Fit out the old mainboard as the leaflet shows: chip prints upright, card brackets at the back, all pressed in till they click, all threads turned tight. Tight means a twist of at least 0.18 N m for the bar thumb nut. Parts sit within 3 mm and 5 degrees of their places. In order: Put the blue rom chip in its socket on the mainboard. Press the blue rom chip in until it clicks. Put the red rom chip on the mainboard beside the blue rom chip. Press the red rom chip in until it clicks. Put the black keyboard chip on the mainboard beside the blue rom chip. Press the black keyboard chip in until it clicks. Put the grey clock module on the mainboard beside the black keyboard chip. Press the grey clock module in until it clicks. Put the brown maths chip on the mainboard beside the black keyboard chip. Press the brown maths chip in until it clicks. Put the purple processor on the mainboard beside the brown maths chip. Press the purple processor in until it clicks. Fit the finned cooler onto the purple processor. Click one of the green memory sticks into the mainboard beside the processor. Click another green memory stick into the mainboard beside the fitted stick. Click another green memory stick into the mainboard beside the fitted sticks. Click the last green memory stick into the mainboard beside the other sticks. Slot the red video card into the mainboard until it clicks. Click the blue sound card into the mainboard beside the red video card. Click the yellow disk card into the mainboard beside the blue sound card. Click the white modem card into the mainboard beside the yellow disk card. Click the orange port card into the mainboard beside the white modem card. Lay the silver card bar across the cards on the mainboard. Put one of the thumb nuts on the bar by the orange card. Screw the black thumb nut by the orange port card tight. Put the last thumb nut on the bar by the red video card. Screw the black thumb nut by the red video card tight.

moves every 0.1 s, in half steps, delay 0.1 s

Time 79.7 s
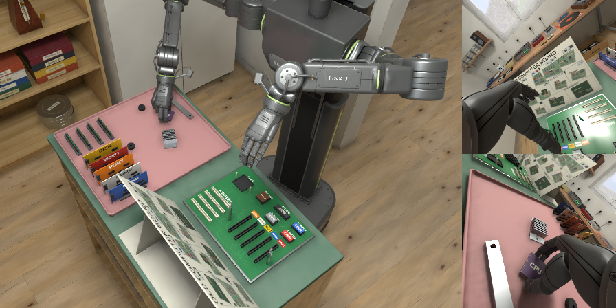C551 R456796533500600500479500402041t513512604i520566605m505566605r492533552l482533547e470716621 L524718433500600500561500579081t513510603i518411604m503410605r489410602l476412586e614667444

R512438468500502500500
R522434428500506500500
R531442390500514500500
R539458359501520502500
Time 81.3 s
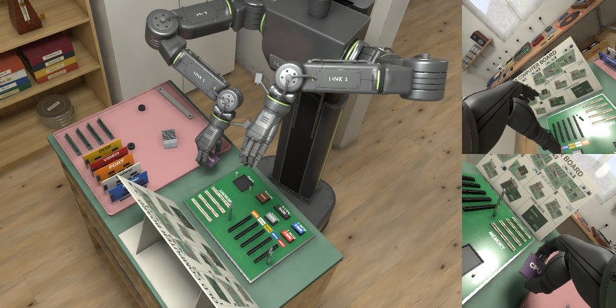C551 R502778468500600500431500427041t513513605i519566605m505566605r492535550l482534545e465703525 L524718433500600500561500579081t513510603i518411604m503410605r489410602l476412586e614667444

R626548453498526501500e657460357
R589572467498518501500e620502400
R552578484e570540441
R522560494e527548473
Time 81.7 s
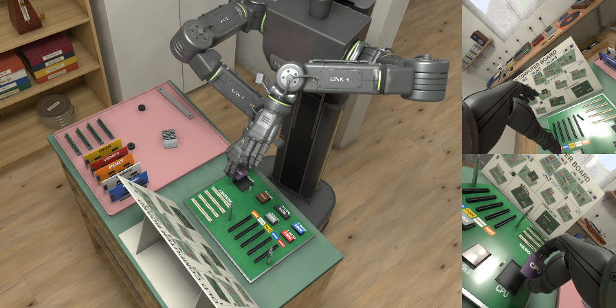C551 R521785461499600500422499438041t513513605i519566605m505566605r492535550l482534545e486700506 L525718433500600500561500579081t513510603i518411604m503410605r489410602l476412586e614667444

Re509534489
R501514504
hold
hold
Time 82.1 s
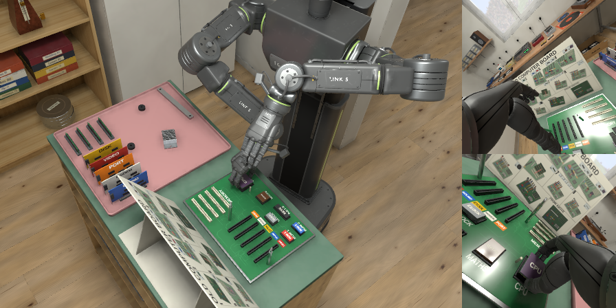C551 R523791461499600500421499438041t513513605i519566605m505566605r492535550l482534545e487704505 L524718433500600500561500579081t513510603i518411604m503410605r489410602l476412586e614667444

hold
hold
hold
R497498503
R495498504
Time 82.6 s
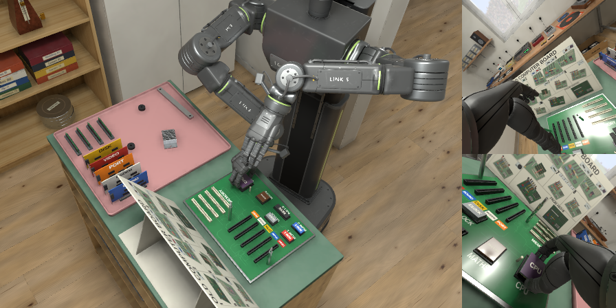C551 R523791461499600500421499438041t513513605i519566605m505566605r492535550l482534545e487704505 L524718433500600500561500579081t513510603i518411604m503410605r489410602l476412586e614667444

hold
Rt499505499i500497500m500497500
hold
hold
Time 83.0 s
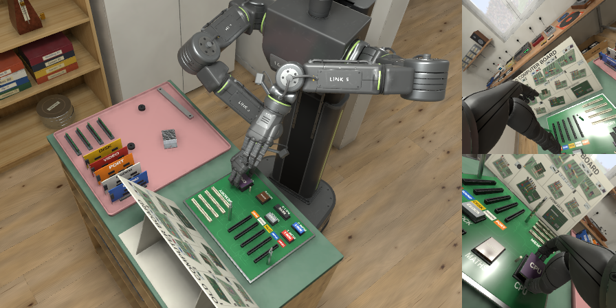C551 R522791461499600500421499438041t513512605i520566606m505566605r492535550l482534545e487704505 L524718433500600500561500579081t513510603i518411604m503410605r489410602l476412586e614667444

R500504503499498498500
R500508506500498497500
R500512506
R501512504
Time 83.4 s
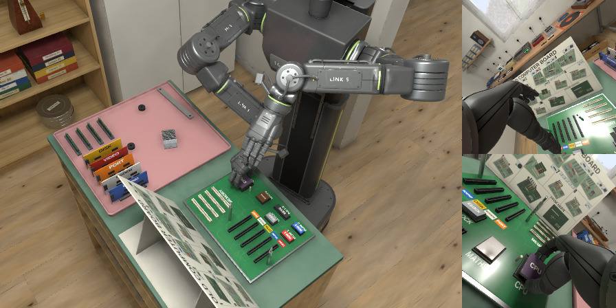C551 R522792461500600500422500438041t512512604i520566606m505566605r492535550l482534545e486705505 L524718433500600500561500579081t513510603i518411604m503410605r489410602l476412586e614667444

R500510503500498500500
hold
hold
R500500503
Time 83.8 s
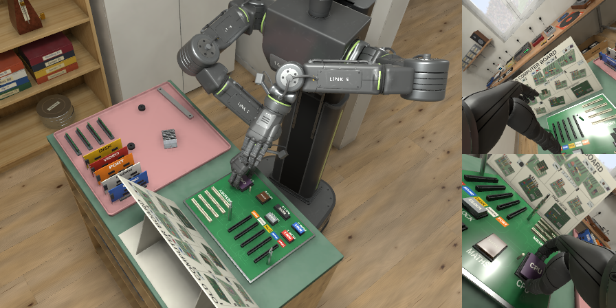C551 R522793461500600500422500437041t512512604i520566606m505566605r492535550l482534545e486706505 L524718433500600500561500579081t513510603i518411604m503410605r489410602l476412586e614667444

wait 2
R501500502495504497500
R503500503492506494500
R503500503492506494500t501506500
R500500503495504497500
hold
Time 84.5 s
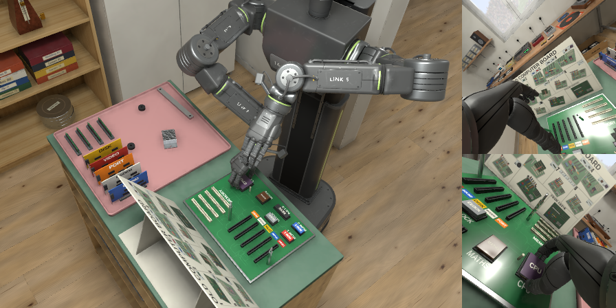C551 R523793461502600497421500439041t512512604i520566606m506566605r492535550l482534545e485706506 L524718433500600500561500579081t513510603i518411604m503410605r489410602l476412586e614667444

hold
hold
Rt501504500i500499500m500498500
Rt500501500m500499500
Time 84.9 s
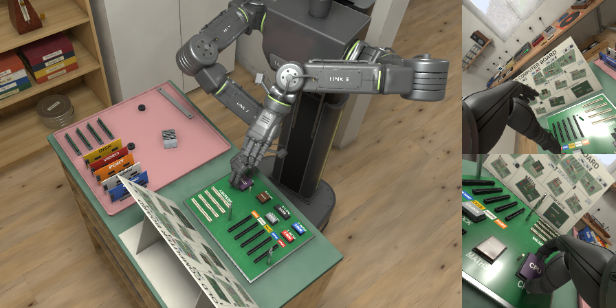C551 R523793461502600496420499439041t512512605i520566606m506566605r492535550l482534545e485707506 L524718433500600500561500579081t513510603i518411604m503410605r489410602l476412586e614667444

Rt500499500i500501500m500501500
Rt500499500
Rt500498500i500502500m500502500
Rt500498500i500503500m500503500
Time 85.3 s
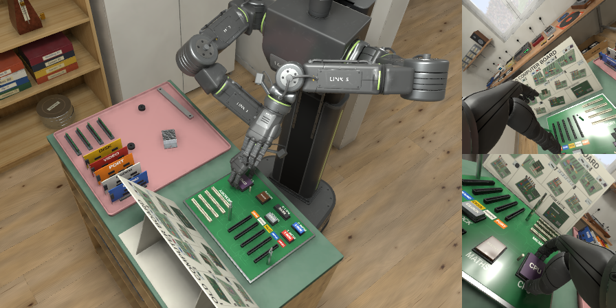C551 R522793461502600496420500439043t512511605i520567606m506567606r492535550l482534545e485707506 L524718433500600500561500579081t513510603i518411604m503410605r489410602l476412586e614667444

Rt500498500m500502500
hold
Rt501500500r500500502l500500501
R500492503t500501500r500499504l500500502
R500484503t500502500i500498500m500497500r500499505l500499505
R500480503504498502500t500508500i500492500m500491500e510480496
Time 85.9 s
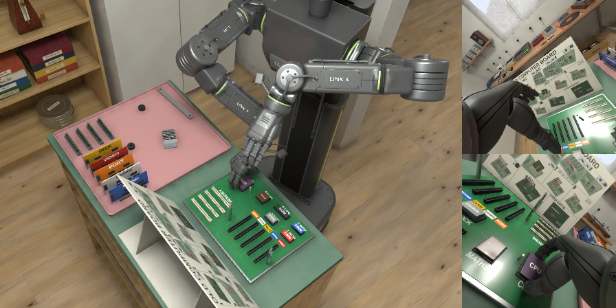C551 R523793461502600496420500439047t513509605i520569606m506569605r492534553l482534547e485706506 L524718433500600500561500579081t513510603i518411604m503410605r489410602l476412586e614667444

R501482504507498505500t500510500i500490500m500495500e517470493
R500488503508498506500t500504500i500495500m500494500
Rt500504500i500496500m500496500
R500498503t501508499i500494499m500495499l501500499
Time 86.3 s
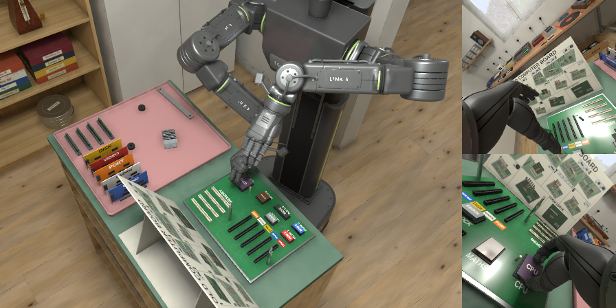C551 R523791461500600499421500439031t513517605i520561606m506561606r492534555l482533550e487702505 L524718433500600500561500579081t513510603i518411604m503410605r489410602l476412586e614667444

R500502503t502526492i499486496m499488495r500500498l501500498
R500506503t500504499i500498499m500498499r500499500l501500500
R500510503t499493501i500505501m500503501r500500501l500500501
R500512503t499487503
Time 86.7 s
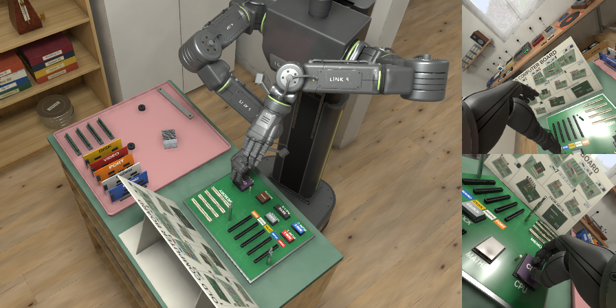C551 R522791461500600500421500439010t513530602i519553604m505554603r492534555l483533550e487703505 L524718433500600500561500579081t513510603i518411604m503410605r489410602l476412586e614667444

R500512503m500503501
R500516503t500493502i501505501m500502501
R500520503t500492502e491526502
Rt500491502i501506501m500503501
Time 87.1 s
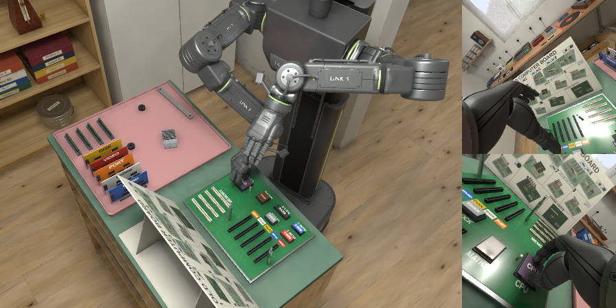C551 R523792461499600500421499439018t513526603i519555604m505557604r492534556l482533550e487704505 L524718433500600500561500579081t513510603i518411604m503410605r489410602l476412586e614667444

Rt500489502i501506501
Rt500488502i501507501
Rt500487502i501507502m500503502
Rt500486502i501508502
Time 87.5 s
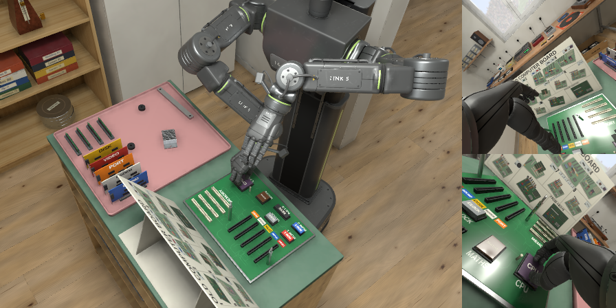C551 R522792461500600499421499438018t513525603i520555604m505557604r492534556l482533550e486705505 L524718433500600500561500579081t513510603i518411604m503410605r489410602l476412586e614667444

Rt500485502m500504502
R500516503t500484502i501509502
R500506503t500483502i501510502e507496496
R495494504502500499500t500479502i501514502m501508502e503482500
R475482511502496499500t500473501i501521501m501515502e482470516
R448472522500488500500t500479499i501526499m500522501e459456536
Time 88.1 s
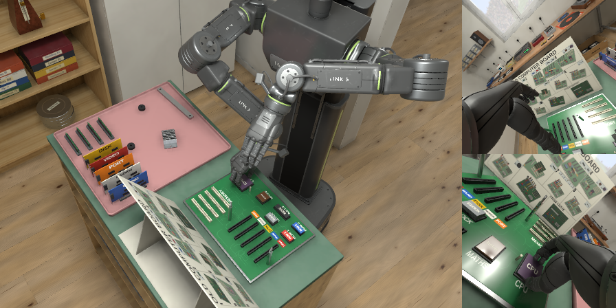C551 R522791462500600500421500438048t513506605i520568606m506564606r492534556l482533550e486703505 L524718433500600500561500579081t513510603i518411604m503410605r489410602l476412586e614667444

R405472538500472500500t500497499i500511499m500515499e419452571
R376478553500456500500t500506500i499498500m500503499e393452605
R355486566502438499500i499493500m500496499e363480653
R348490572502426499500t500504500e353508696
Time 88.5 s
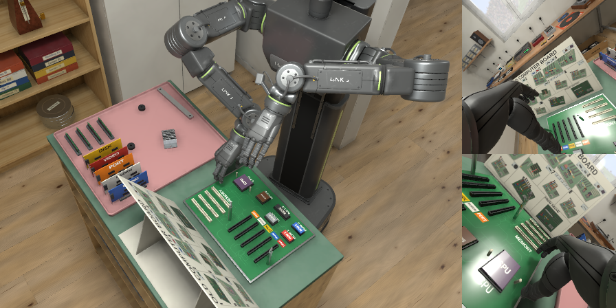C551 R505788467500600500435500424059t513503605i520575606m506576606r492534556l482533550e472696519 L524718433500600500561500579081t513510603i518411604m503410605r489410602l476412586e614667444

R350492584502418499500i500498500e360536737
R355494595500412500500m500499500e391544752
R365496610498412501500e430534748
R376494619497414500500e467516726
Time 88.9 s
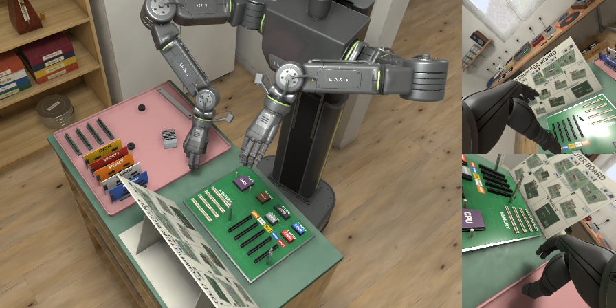C551 R482787481500600502475502403056t513505604i520573605m506574605r492534556l482533550e452701556 L524718433500600500561500579081t513510603i518411604m503410605r489410602l476412586e614667444

R396494618497426500500e494500681
R412492609496438498500e509502652
R426496597494452500500e516516627
R438504584496466498500e518538612
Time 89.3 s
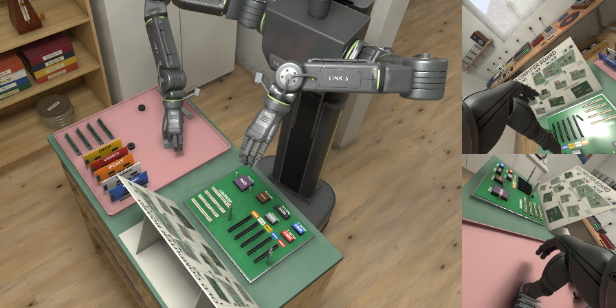C551 R466786499500600501512501401055t513505604i520573605m506573605r492534556l482533550e452702583 L524718433500600500561500579081t513510603i518411604m503410605r489410602l476412586e614667444

R453512568497478500500e517546583
R473510545
hold
hold
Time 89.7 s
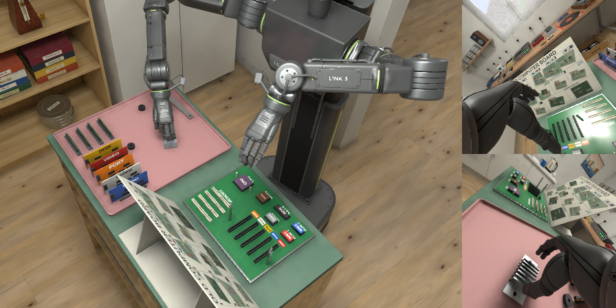C551 R460788507500600499521499402055t513505604i520573605m506573605r492534556l482533550e454708595 L524718433500600500561500579081t513510603i518411604m503410605r489410602l476412586e614667444

hold
hold
hold
R501500502500498500500
hold
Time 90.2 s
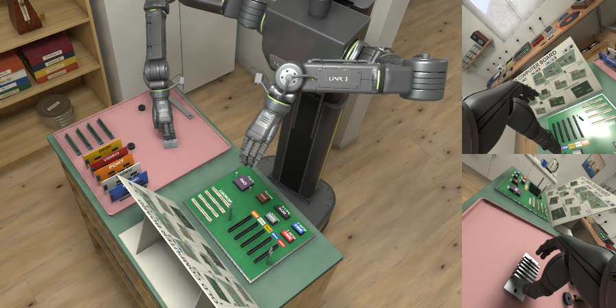C551 R460788507500600500521500402055t513505604i520573605m506573605r492534556l482533550e454708595 L524718433500600500561500579081t513510603i518411604m503410605r489410602l476412586e614667444

R503508500
R503518500
R503526500e494510484
R503528500t500502500i500499500m500498500e495514488
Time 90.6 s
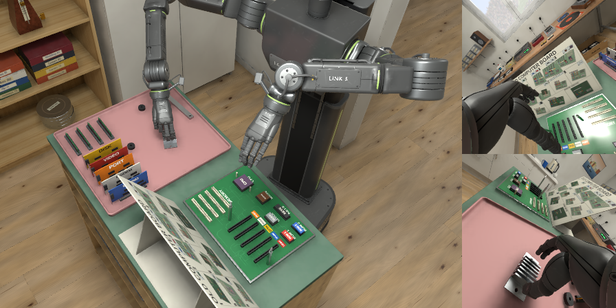C551 R460789507500600500522500403055t513505604i520573605m506573605r492534556l482533550e454708594 L524718433500600500561500579081t513510603i518411604m503410605r489410602l476412586e614667444

R501526502t500505500i500496500m500495500e496516493
R503522503t500505500i500496500m500495500e498514494
Rt500505500i500496500m500495500e498510491
R503506500t500505500i500495500m500495500
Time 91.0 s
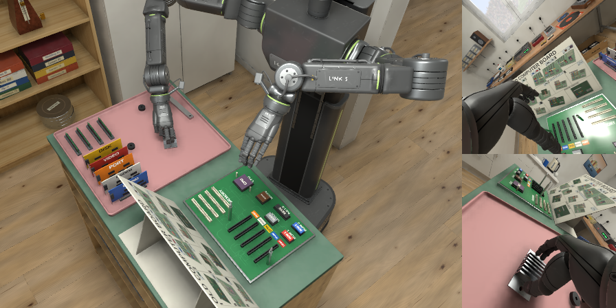C551 R460794507500600500522500403047t513510604i520570605m506569605r492534556l482533550e454711593 L524718433500600500561500579081t513510603i518411604m503410605r489410602l476412586e614667444

R503502500i500495500m499500500
Rt500499500i500495500m500501500
Rt500503500i500499500m500497500r500500499
Rt500509499i500497499m500494499r500500498l500500498
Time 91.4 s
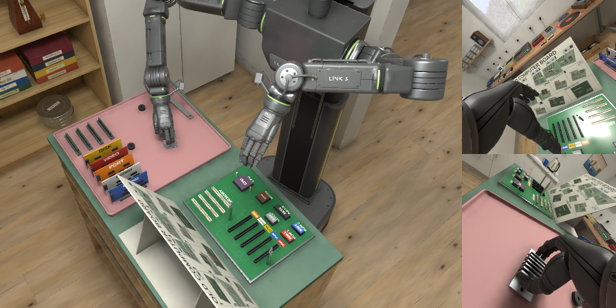C551 R460794507500600500522500403044t513511604i520566606m505568605r492534556l482533550e453711593 L524718433500600500561500579081t513510603i518411604m503410605r489410602l476412586e614667444

Rt501515498i499494499m500492498r500500497
Rm500494498l501500498
Rt501515498i499493500m500493499r500500498l501500498
Rr500500498
Rt501514498i500493499r500500498l500500498
R504500499
Rr500500498l500500498
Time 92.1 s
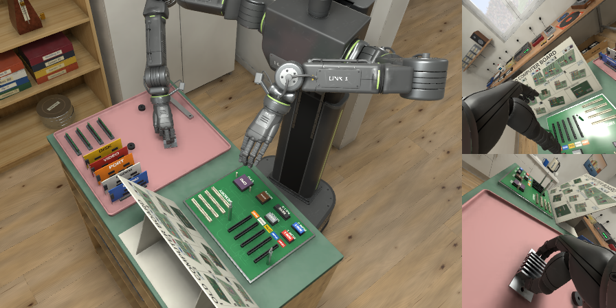C551 R460794507500600500522500403040t513513604i520566605m505566606r492534551l483533546e453711593 L524718433500600500561500579081t513510603i518411604m503410605r489410602l476412586e614667444

hold
R506498500r500500498l500500498
hold
hold
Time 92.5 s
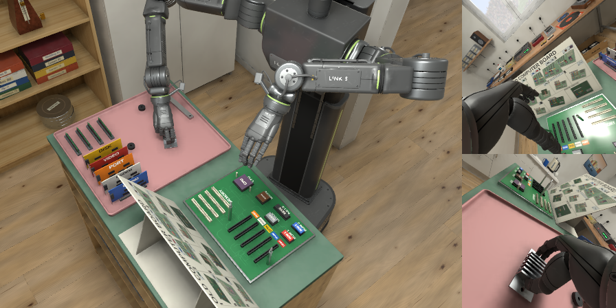C551 R460794507500600500522500403040t513513604i520566605m506566606r492534549l482533544e453711592 L524718433500600500561500579081t513510603i518411604m503410605r489410602l476412586e614667444

Rr499501499l500501499
R503496500
R503490500
R509480495e500506503
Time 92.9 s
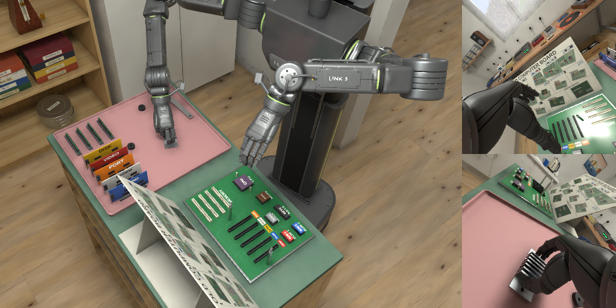C551 R460794507500600500522500403040t513513604i520566605m506566606r491535548l482534543e453711593 L524718433500600500561500579081t513510603i518411604m503410605r489410602l476412586e614667444

R528470481500498500500r500501499l500501499e497508497
R555466462500494500500e493514480
R586468438500486500500e485514447 Le497506500
R613474419500480500500
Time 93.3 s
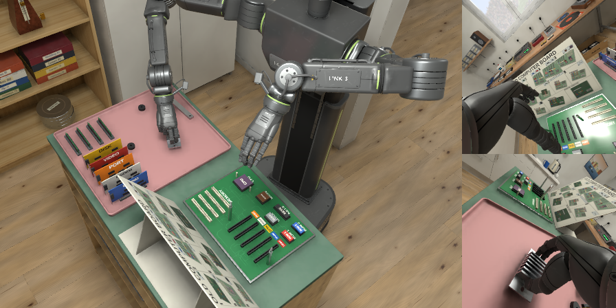C551 R467790503500600500525500403040t513513604i520566605m506566606r491535547l482535542e453712591 L524718433500600500561500579081t513510603i518411604m503410605r489410602l476412586e614667444

R628480406500474500500
R637482401500470500500
R640484401499468498500
R640484401499466498500
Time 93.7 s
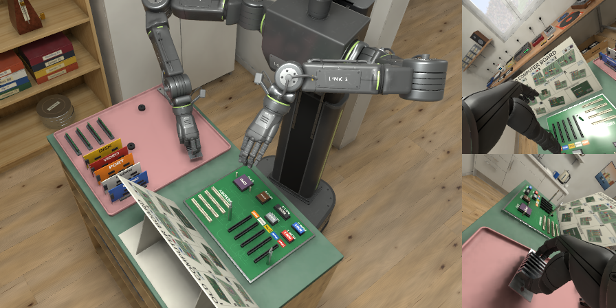C551 R486787488500600501539501408040t513513604i520566605m506566606r491535547l482535542e450713571 L524718433500600500561500579081t513510603i518411604m503410605r489410602l476412586e614668444

R640484401499466498500e519500340
R640486401499466498500e529498342
R638486403497470500500e544496341
R629490408497474500500e552504356
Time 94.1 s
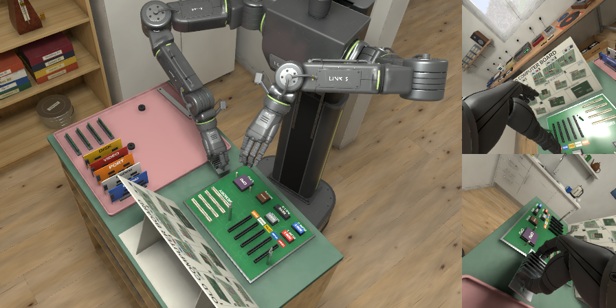C551 R508785472500600501555500416040t513513604i520566605m506566606r491535547l482535542e454713547 L524718433500600500561500579081t513510603i518411604m503410605r489410602l476412586e614667444

R611496424497482500500
R583500443499488498500
R550502466
hold
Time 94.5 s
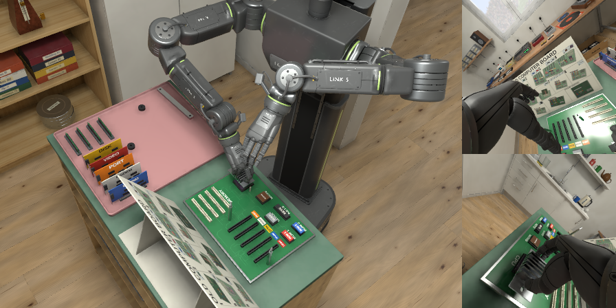C551 R522785462501600501562500421040t513513604i520566605m506566606r491535547l482535542e461714531 L524718433500600500561500579081t513510603i518411604m503410605r489410602l476412586e614667444

Rt502514498m499492498r500501500
hold
hold
hold
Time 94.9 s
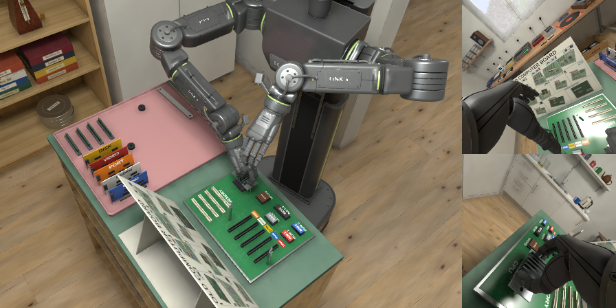C551 R523785461501600500562500421040t514513605i520566605m505565605r492536547l482535542e461714530 L524718433500600500561500579081t513510603i518411604m503410605r489410602l476412586e614667444

hold
hold
hold
R498500504
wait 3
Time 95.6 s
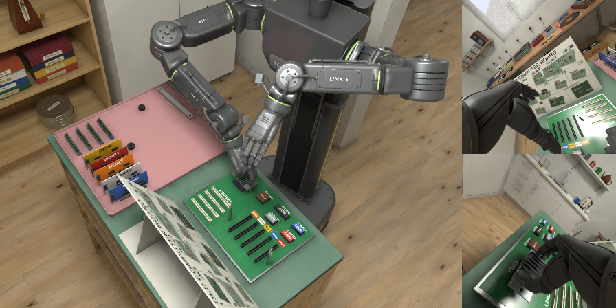C551 R523785461501600500562500421040t514513605i520566605m505565605r492536547l482535542e461714531 L524718433500600500561500579081t513510603i518411604m503410605r489410602l476412586e614667444

hold
R500500500500496503500t500515497m500493498
R500502500500494503500
R500504500
R498506501
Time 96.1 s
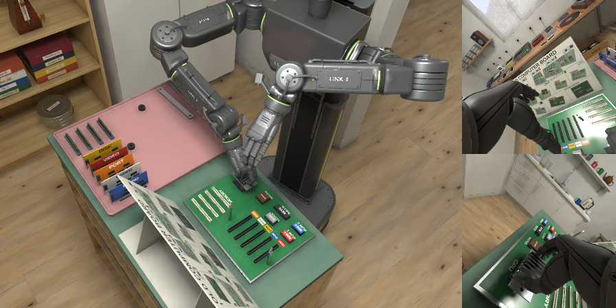C551 R523786461500600500563500423040t513513604i520566605m505565605r492536547l482535542e461714530 L524718433500600500561500579081t513510603i518411604m503410605r489410602l476412586e614667444

R498508501
R500506503
hold
hold
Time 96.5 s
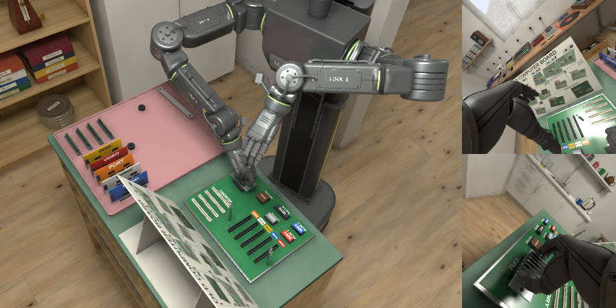C551 R523787461500600500564500423040t513513604i520566605m505565605r492536547l482535542e461715530 L524718433500600500561500579081t513510603i518411604m503410605r489410602l476412586e614667444

R501500502
hold
Rt500514498m500493498
hold
Rt500519497i499491499m500491498l500500501
Rt502534490i498483497m500484495r500500501
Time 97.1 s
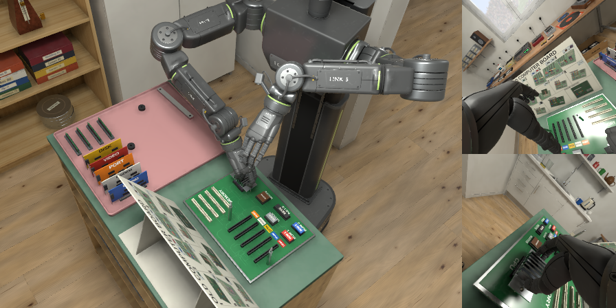C551 R523787461500600500564500423039t513513604i520566605m506565605r492536547l481535543e461715530 L524718433500600500561500579081t513510603i518411604m503410605r489410602l476412586e614667444

Rt504546480i498476494m499477491
R501506502t504546479i498476493
R501514502t505546477i498474492m499475490r500500499
R501518502
R501518502
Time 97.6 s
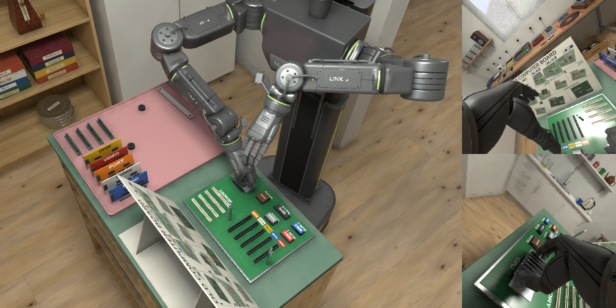C551 R523789461500600500564500423038t513514604i521565605m506565605r492536547l481535543e462716530 L524718433500600500561500579081t513510603i518411604m503410605r489410602l476412586e614667444

R503518503
R501522504
R501522504501500502500
hold
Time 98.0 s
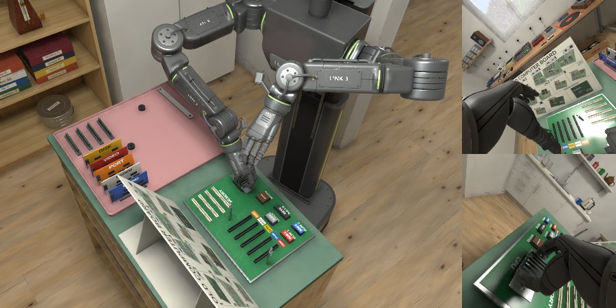C551 R523789461500600500564500423038t513513604i521564605m506564605r492536547l481535543e462717530 L524718433500600500561500579081t513510603i518411604m503410605r489410602l476412586e614667444

hold
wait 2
R501508502
R503498503t503537487i498481495m499482494
R503496503t501514498i499494499m500493499
